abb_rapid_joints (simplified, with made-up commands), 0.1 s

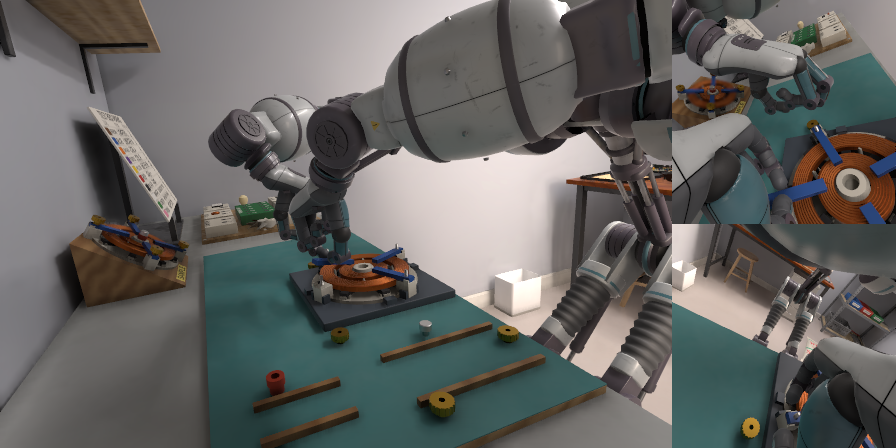R joints 126 28 -97 74 126 -107 -121, 741 -121 90, -1 0 -100, -98 19 1, 18, tips 24 31 133, 25 86 135, 9 54 93. L joints 135 40 -108 98 113 -44 -15, 754 32 90, -8 -4 -100, -42 91 0, 0, tips 24 -42 134, 27 -71 136, 9 -56 79. Torso joints 360. Base. Camera 923 626 313, -30 -92 -25, -94 33 -9
T_ROB_R: MoveAbsJ [126.4,28.3,-97.1,73.6,126.5,-106.6,-120.7], v10, fine, tool0;
T_ROB_R: g_MoveTo 18.1;
T_ROB_R: Set_thumb [23.8,31.4,133.5];
T_ROB_R: Set_index [25.3,85.7,134.9];
T_ROB_R: Set_middle [8.8,54.1,92.7];
T_ROB_L: MoveAbsJ [135.2,39.8,-108.3,97.7,113.1,-43.8,-15.1], v10, fine, tool0;
T_ROB_L: g_MoveTo 0.3;
T_ROB_L: Set_thumb [24.3,-42.3,133.8];
T_ROB_L: Set_index [27.5,-70.6,136.0];
T_ROB_L: Set_middle [8.7,-55.5,78.7];
Set_torso [359.9];
Set_base [0.0,0.0,0.0];

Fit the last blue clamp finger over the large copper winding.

T_ROB_R: g_MoveTo 18.3;
T_ROB_R: Set_thumb [23.8,31.2,133.5];
T_ROB_R: Set_index [24.9,85.7,134.8];
T_ROB_R: Set_middle [8.8,54.1,92.9];
T_ROB_L: MoveAbsJ [134.6,39.9,-107.9,97.2,114.0,-44.1,-15.3], v30, fine, tool0;
T_ROB_L: g_MoveTo 0.0;
T_ROB_L: Set_thumb [25.9,-51.6,129.4];
T_ROB_L: Set_index [28.6,-62.1,131.4];
T_ROB_L: Set_middle [8.7,-55.5,79.4];
Set_base [-0.1,0.0,0.0];
